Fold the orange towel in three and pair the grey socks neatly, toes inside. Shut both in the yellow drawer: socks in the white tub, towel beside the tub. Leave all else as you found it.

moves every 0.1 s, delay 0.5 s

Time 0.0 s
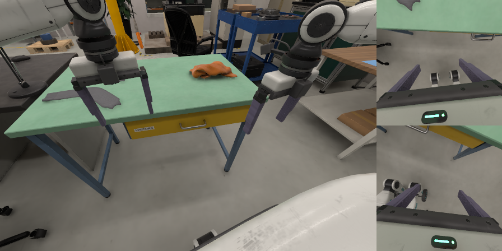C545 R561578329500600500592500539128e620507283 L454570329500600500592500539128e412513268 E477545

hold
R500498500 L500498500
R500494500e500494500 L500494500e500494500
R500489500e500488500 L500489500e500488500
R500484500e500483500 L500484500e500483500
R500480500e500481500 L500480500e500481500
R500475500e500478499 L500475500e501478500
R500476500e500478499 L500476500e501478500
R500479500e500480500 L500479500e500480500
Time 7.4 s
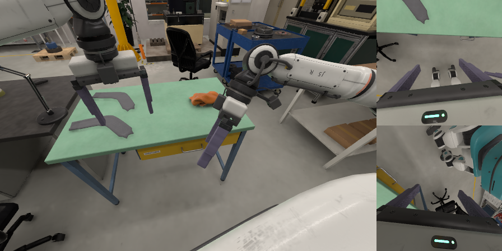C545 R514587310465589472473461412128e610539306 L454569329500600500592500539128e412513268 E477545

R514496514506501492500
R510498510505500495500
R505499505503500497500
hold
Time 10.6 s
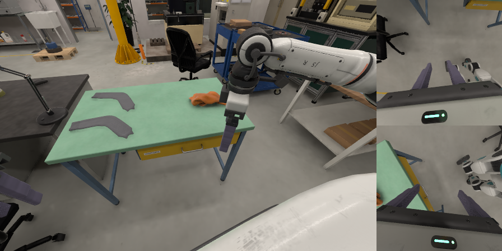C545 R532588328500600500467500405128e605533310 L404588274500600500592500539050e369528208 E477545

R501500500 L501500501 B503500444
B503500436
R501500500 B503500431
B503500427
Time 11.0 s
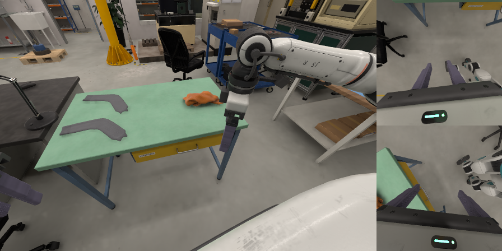C545 R532588328500600500467500405128e603532311 L404588274500600500592500539050e369528205 E477545

B504499425
B504499424
L500500501 B504500425
B503500428
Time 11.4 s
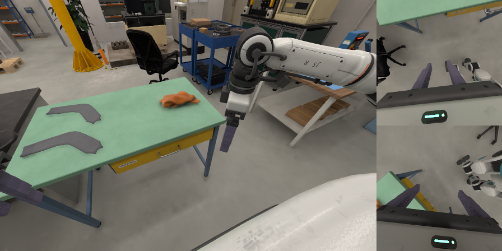C545 R533588328500600500467500405128e602532312 L404588274500600500592500539050e369528204 E477545

B503500433
B503500439
B502500447
B502500456
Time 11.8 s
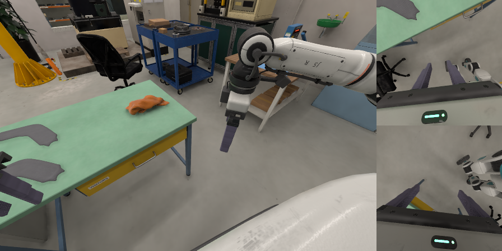C545 R533588328500600500467500405128e602532312 L404588274500600500592500539050e369528204 E477545

L500500499 B502500466
R499500500 L499500499 B501500477
B500500488
R499500500 B503500496
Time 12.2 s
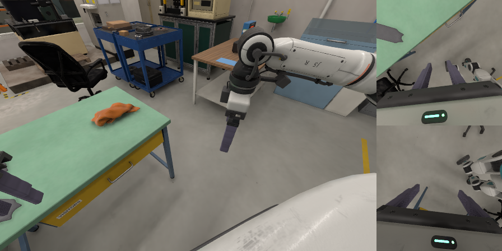C545 R533588328500600500467500405128e603532311 L404588274500600500592500539050e369528205 E477545

L500500499 B511500497
B522500495
L499501502 B533500491
B543499488
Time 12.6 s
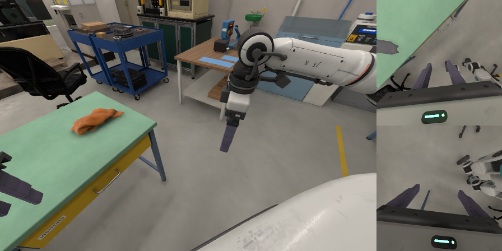C545 R533588328500600500467500405128e605532310 L404588274500600500592500539050e369528207 E477545

B552499486
B558499485
B561499484
B563499483
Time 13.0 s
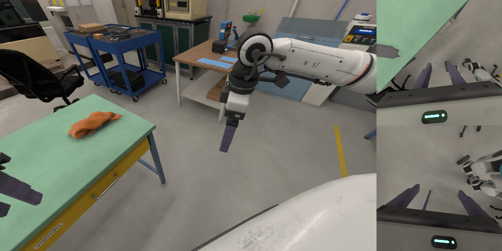C545 R532588328500600500467500405128e605533309 L404588274500600500592500539050e369528206 E477545

B563499483
B561499484
B557499485
B551500487
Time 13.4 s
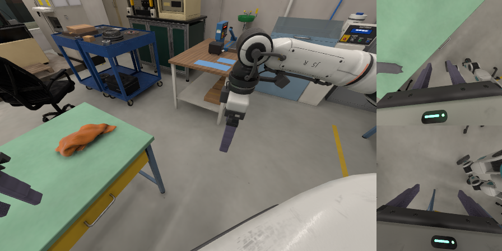C545 R533588328500600500467500405128e606533307 L404588274500600500592500539050e370528204 E477545

B542500489
B533500491
B522500494
B511500497
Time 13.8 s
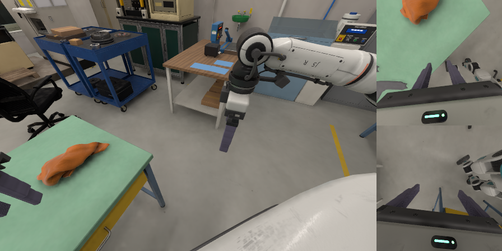C545 R533588328500600500467500405128e606532307 L404588274500600500592500539050e370528204 E477545

B503500502
B502500512
B506500524
R498500501 B511500536
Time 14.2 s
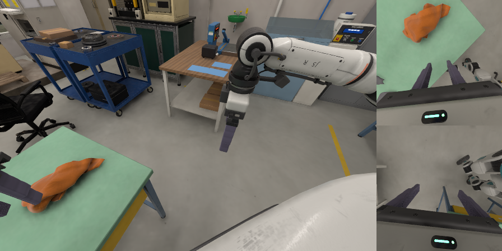C545 R533588328500600500467500405128e605532309 L404588274500600500592500539050e369528206 E477545

L499501500 B514500546
L499500499 B516501555
B518501563
R499500500 B519501569
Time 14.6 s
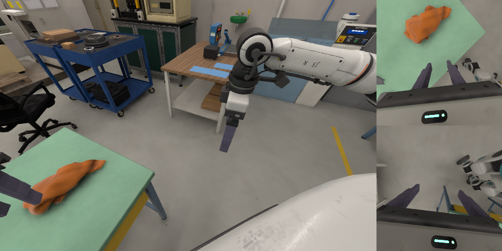C545 R532588328500600500467500405128e605533309 L403588274500600500592500539050e368528209 E477545

B520501573
B521502575
B521502575
B521501573
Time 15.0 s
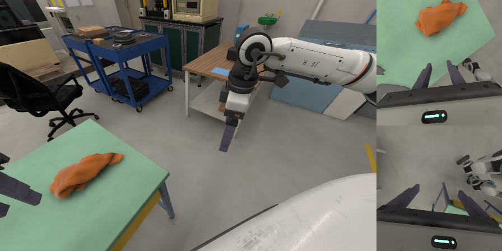C545 R532588328500600500467500405128e607533307 L403588274500600500592500539050e369528210 E477545

R500500500 B520501570
B518501565
B516501557
B513501548
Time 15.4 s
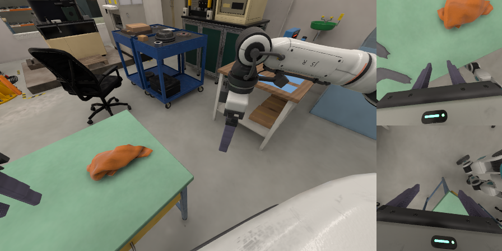C545 R532588328500600500467500405128e607532306 L403588274500600500592500539050e369528210 E477545

R501500500 B511501539
B508500528
R501500500 B504500517
R502500500 L501500501
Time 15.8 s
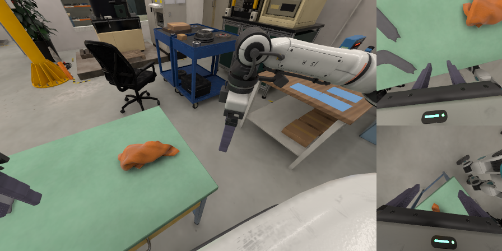C545 R532588328500600500467500405128e607532307 L403588273500600500592500539050e369528209 E477545

hold
hold
hold
L500500500
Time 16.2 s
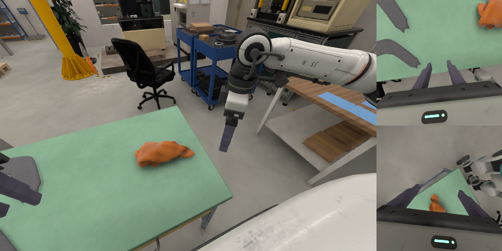C545 R532588328500600500467500405128e605532309 L404588273500600500592500539050e369528208 E477545

hold
hold
hold
E512503
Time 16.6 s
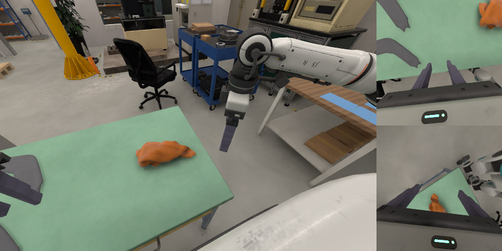C545 R533588328500600500467500405128e605533310 L404588274500600500592500539050e369528208 E477545

E537510
E565518
E581523
E575521
E550514
hold
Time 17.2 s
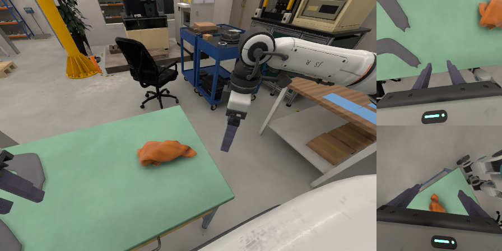C546 R535588327500600500465500406128e607532307 L405588276500600500593500536050e368528211 E479546

hold
hold
hold
hold
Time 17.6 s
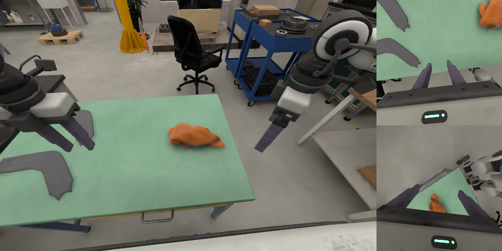C551 R564586313500600500437500422128e625531271 L424586305500600500600500505050e369526254 E497551

hold
R492514509499514502460
R485528518499529505460
R483534521499534505460
R483533521499534505500
R482532522500533506460
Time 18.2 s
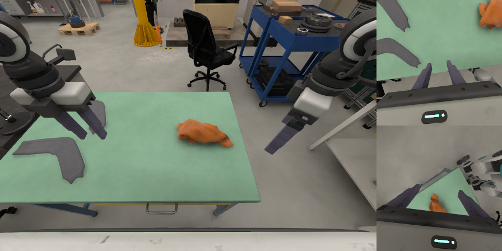C552 R568586309500600500433500425128e627530264 L428586309500600500600500500050e370526262 E500552

R482533522500533506460
R483533522500534505460
R483532522500534505500e490512511
R483532522500533506500
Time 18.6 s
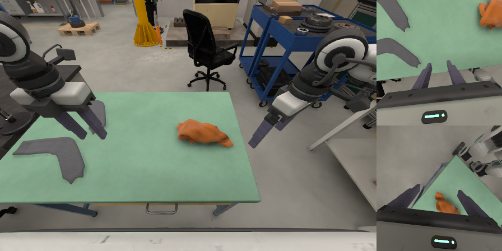C552 R563596315495600499412495453113e625534268 L428586309500600500600500500050e370526262 E500552

R484529521500531505500
R491518513500519503500
R497506504
R500500500501501500500
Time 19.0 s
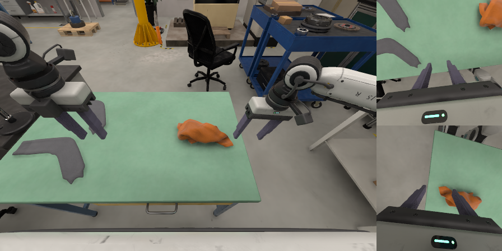C552 R555611325487599503401487503075e621541274 L428586309500600500600500500050e370526262 E500552

hold
R500500500500500500500
R500502500
R500513500
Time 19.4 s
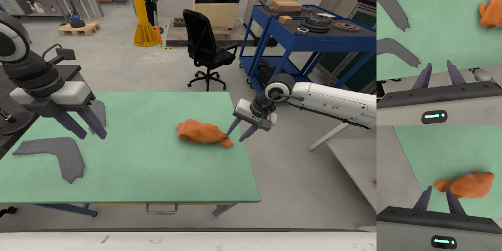C552 R549622333482598508412481543048e616546278 L428586309500600500600500500050e370526262 E500552

R500525500
R500528500
R500524501
R500518500
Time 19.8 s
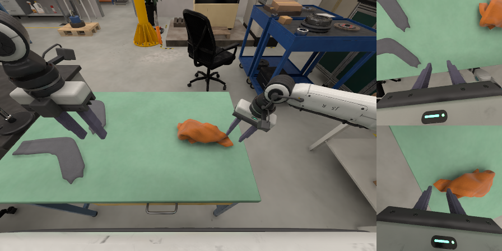C552 R549622333482598509412480544048e617546278 L428586309500600500600500500050e370526262 E500552

R500513500
R500507500
R500503500
hold
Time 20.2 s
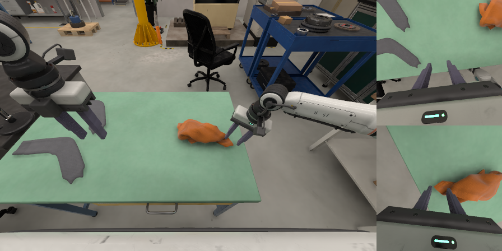C552 R549631333482598509412480544048e615550278 L428586309500600500600500500050e370526262 E500552

hold
R500504500499500499500
R500505500498500498496
hold
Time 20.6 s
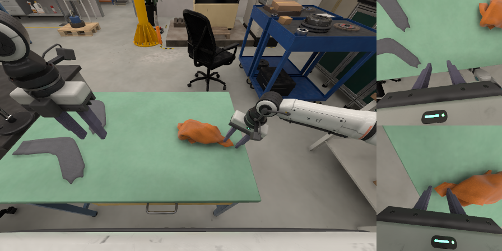C552 R549636334483598509412480544048e615552278 L428586309500600500600500500050e370526262 E500552

R499504500
R498504501500500500500
R497504501
R496504501500499501496
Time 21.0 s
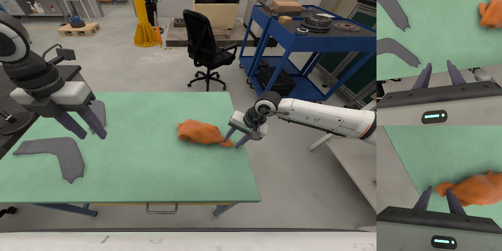C552 R549637334484598508412482544048e614552279 L428586309500600500600500500050e370526262 E500552

R496504502
R497503501500500501496
R496503502
R497503501500500501496
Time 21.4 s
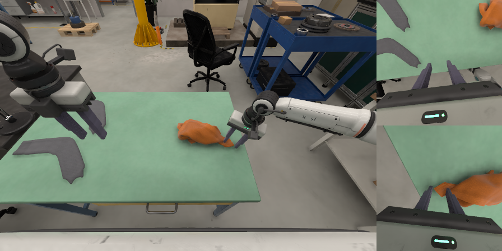C552 R549637334486599507412484544045e613552280 L428586309500600500600500500050e370526262 E500552

R496503502
R497503501500500500496
hold
R498503500499500500496
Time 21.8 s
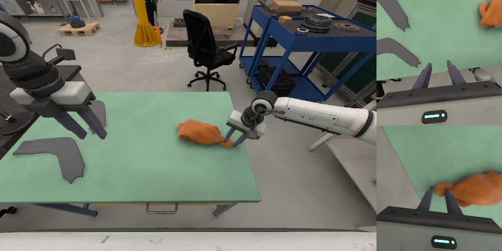C552 R548637334486599507412484544037e612552281 L428586309500600500600500500050e370526262 E500552

R498503500
R499503500499500500496
hold
R501503499500500499496
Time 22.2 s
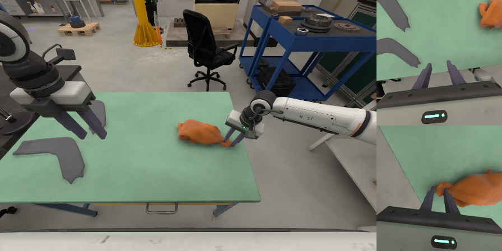C552 R547637335485599508412483544029e612553281 L428586309500600500600500500050e370526262 E500552

hold
R501504499499500499496
hold
R502504498499500500496
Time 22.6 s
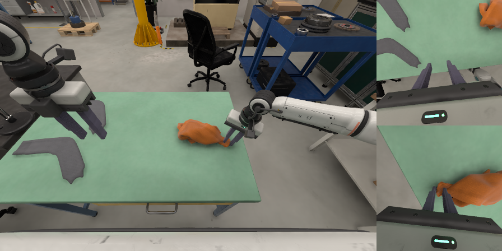C552 R546637335485599507412483544021e611553282 L428586309500600500600500500050e370526262 E500552

hold
R502504498499500499497
hold
R502504498499500499497
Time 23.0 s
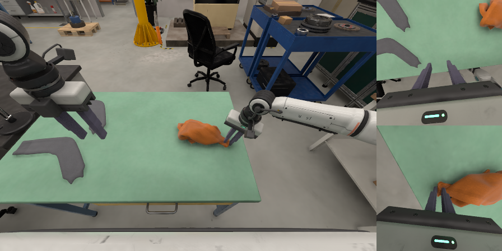C552 R546637335485598508412483544014e611553282 L428586309500600500600500500050e370526262 E500552

hold
hold
hold
hold
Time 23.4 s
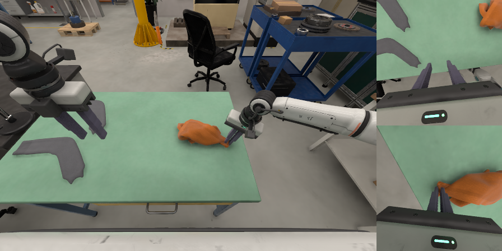C552 R546637335484598508412482544007e612553281 L428586309500600500600500500050e370526262 E500552

R502504499499500499505
R501500499499499498500 L501500500499499499485
R501486499500494497500 L505498499497494495500
R500470499502490496500e502483503 L508495499494489491500
R500460500503488496500e503478503 L509494498493487490500
R500460500502487496500 L509495498493487490500
R499461500502488496500 L509495498493487490500
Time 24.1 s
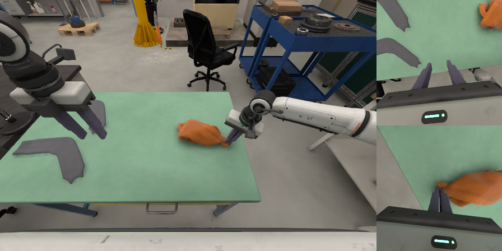C552 R546637335484598508412482543004e611553281 L428586309500600500600500500050e370526262 E500552

R498461500503488496500 L509494498493487490500
R497461499503488496500 L509493498494487490500
R495461499502488496500 L510493499494487490500
R493462498502487496500 L510494499493487490500
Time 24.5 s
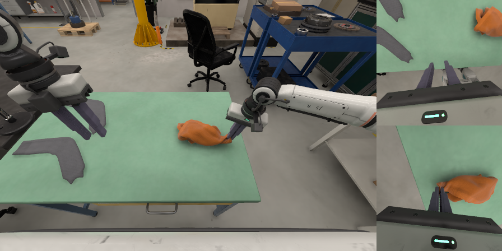C552 R546623335489599509405487529004e612547282 L432584308513599492598488517035e370526261 E500552

R492462498503487496500 L509494500493487490500
R490462497503488496500 L509494499493487489500
R489462497502488496500 L509493499493487489500
R488462496502488496500e491479506 L509493500493487490500
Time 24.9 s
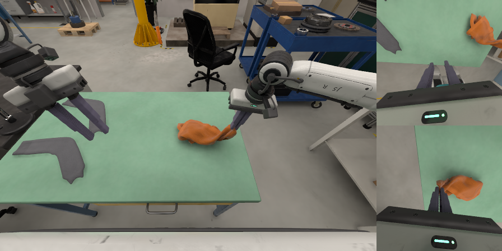C552 R545606334493599512401492511004e612539284 L436581308531594487589476538035e369528259 E500552

R488462496503488496500e490476505 L509493500493487490500
R487461496503487496500 L509493500494487490500
R487461496502487497500 L509493500494487490500
R488462496502488497500 L509493500493487490500
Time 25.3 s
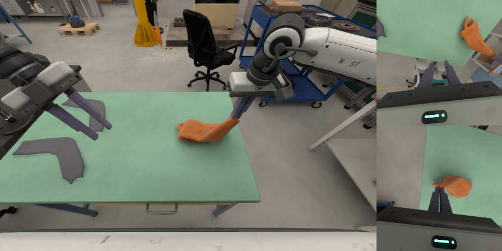C552 R541589333497599515400498491004e609532286 L440578307548586485575468558035e367529256 E500552

R488462496503488496500 L508492501493487490500
R487462496503488496500e485475502 L508492501493487489500
R487462496503488496500e486469498 L508493501493487489500
R487462496503488496500e486467495 L508493501493487490500
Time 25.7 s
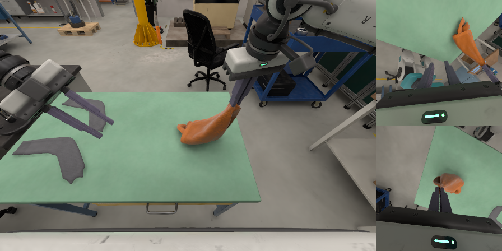C552 R535571331499598519404505472004e604522289 L444575307564576488556465575035e365531251 E500552

R487462496503488496500e486465491 L508492501494487490500
R488462496503487496500e486464488 L508492501494487490500
R487461496503487497500e486468488 L507492501493487490500
R487461496503488497500e484470487 L507493502493487489500
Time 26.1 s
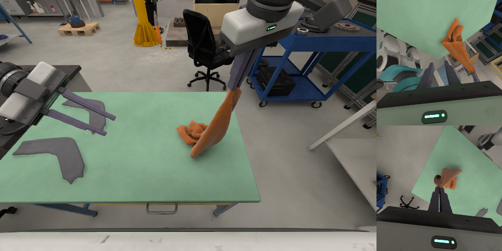C552 R530554330501597523411511455004e598512290 L448572308577564494534467588035e364533245 E500552

R487462497503488496500e483473487 L507493502493487489500
R487461497504488496500e483473485 L507492502494487490500
R487461496503488496500e483475485 L506492502494488490500
R487461495503487496500e482476483 L506493502493488490500
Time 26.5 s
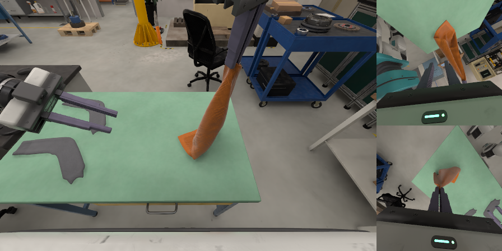C552 R524537328502596528423519440004e592497287 L451568308586551505511473596035e362534237 E500552

R487462497503487496500e481478483 L506493503493487490500
R487462497504488496500e480479482 L506492502493487490500
R488466496503489497500e481483485 L505493502494488491500
R493480497502493498500 L503496501497493495500
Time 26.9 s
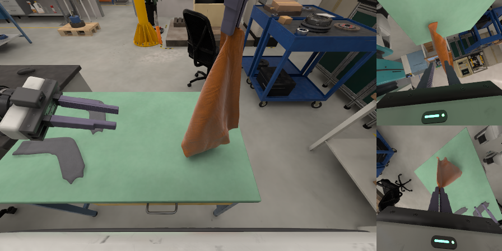C552 R518520326502595533436526428004e584484281 L455565309591538518488483598035e362534230 E500552

L501499500499498498500
L500501501
R500500501
hold
